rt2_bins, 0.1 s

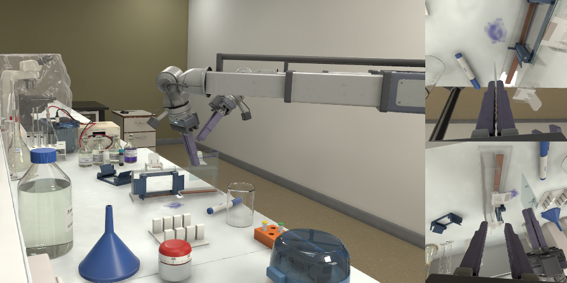R 783 -11 173, 41 55 -73, -58 77 26, 30. L 766 101 124, -21 -27 -94, 80 -60 0, 2. Camera 412 1159 395, 27 -94 -19, -96 -28 4

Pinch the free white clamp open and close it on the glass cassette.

0 129 130 128 128 128 128 161 132 121 128 128 127 114 255
